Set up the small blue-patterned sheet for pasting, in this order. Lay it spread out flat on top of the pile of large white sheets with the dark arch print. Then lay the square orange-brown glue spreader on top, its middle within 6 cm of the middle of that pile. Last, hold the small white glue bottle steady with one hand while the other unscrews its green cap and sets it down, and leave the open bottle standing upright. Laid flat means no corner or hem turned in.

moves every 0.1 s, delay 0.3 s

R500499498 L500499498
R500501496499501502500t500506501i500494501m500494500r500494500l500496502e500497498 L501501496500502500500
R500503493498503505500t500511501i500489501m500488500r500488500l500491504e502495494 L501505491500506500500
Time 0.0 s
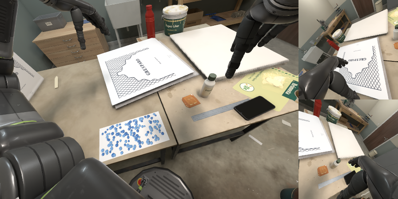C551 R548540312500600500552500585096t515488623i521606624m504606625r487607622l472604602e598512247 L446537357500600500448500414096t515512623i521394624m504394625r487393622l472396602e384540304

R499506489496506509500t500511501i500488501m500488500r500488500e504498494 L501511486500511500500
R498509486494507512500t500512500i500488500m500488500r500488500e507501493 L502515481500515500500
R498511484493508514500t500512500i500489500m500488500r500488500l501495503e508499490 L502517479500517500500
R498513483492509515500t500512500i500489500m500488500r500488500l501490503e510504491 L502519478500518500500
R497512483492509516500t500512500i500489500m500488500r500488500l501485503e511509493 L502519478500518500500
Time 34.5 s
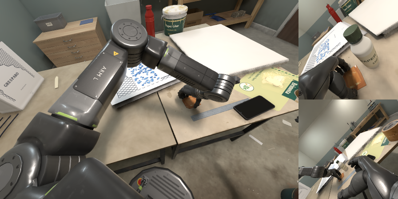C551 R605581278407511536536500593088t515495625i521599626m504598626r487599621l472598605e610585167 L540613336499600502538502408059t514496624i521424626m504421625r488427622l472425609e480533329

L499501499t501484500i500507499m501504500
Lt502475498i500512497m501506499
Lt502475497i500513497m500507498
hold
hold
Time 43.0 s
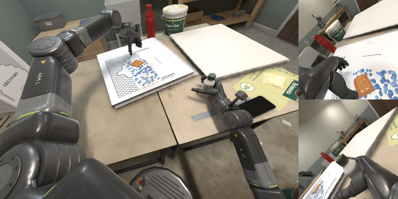C551 R552599350425511566566500575088t515495625i521599626m504598626r487599621l472599605e577617225 L469583420500600501448501414083t515502624i521404625m504404625r488404622l473405606e420537330

Rt500504500i500497500m500496500r500495500l500496502
hold
Rt500504500i500497500m500496500r500495500l500496502
Rt500503500i500497500m500495500r500495500l500502499
Rt500504500r500494500
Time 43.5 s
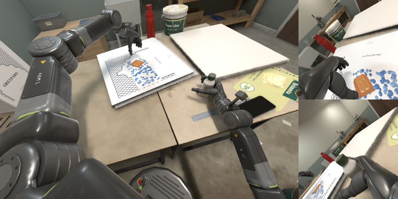C551 R552599350425511566566500575086t515496625i521598626m504598626r487598621l472598606e577617225 L469583420500600501448501414083t515502624i521404625m504404625r488404622l473405606e420537330

Ri500497500m500495500r500495500
Rt500503500i500497500m500495500r500495500
Rt500503500m500495500r500495500
Rt500503500i500497500m500495500r500495500
Rt500503500m500495500r500495500
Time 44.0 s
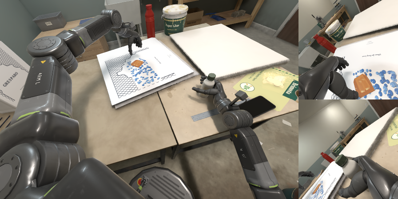C551 R552599350425511566566500575073t515503625i521592626m504590626r487588621l472596607e577617225 L469583420500600501448501414083t515502624i521404625m504404625r488404622l473405606e420537330

Rt500503500i500497500m500495500r500495500
Rt500503500i500497500m500495500r500495500
Rt500503500m500495500r500495500
Rt500503500i500497500m500495500r500495500
Rt500503500m500494500r500495500
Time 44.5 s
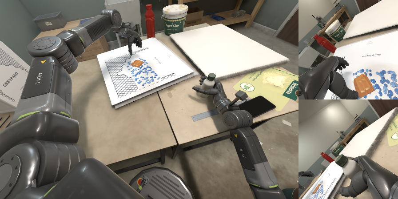C551 R552599350425511566566500575063t515507625i521588626m504582626r487580621l472596607e577617225 L469583420500600501448501414083t515502624i521404625m504404625r488404622l473405606e420537330

Rt500504500i500497500m500494500r500495500
Ri500497500m500494500r500495500
Rt500504500i500496500m500494500r500495500
Rt500504500m500494500r500495500
Rt500504500i500496500m500494500r500495500
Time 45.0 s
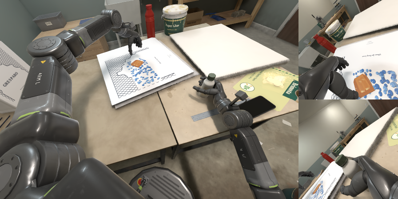C551 R552599350425511566566500575051t515512625i521584626m504573626r488573621l472596606e577617225 L469583420500600501448501414083t515502624i521404625m504404625r488404622l473405606e420537330

Rt500504500i500495500m500494500r500495500
Rt500504500i500494500m500494500r500495500
Rt500505500i500494500m500494500r500495500
Rt500505500i500493500m500494500r500495500
Rt500505500i500493500m500494500r500495500
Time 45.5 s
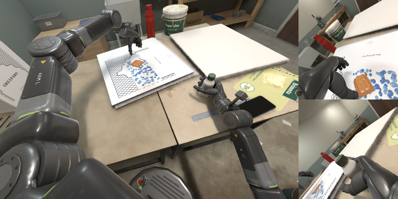C551 R552599350425511566566500575038t515517625i521577626m504564626r488565621l472596606e577617225 L469583420500600501448501414083t515502624i521404625m504404625r488404622l473405606e420537330

Rt500505500i500493500m500494500r500495500
Rt500505499i500493499m500494499r500495500
Rt500506499i500493499m500495499r500495500
Rt500505500i500494500r500495500
Ri500496500m500499500r500496500
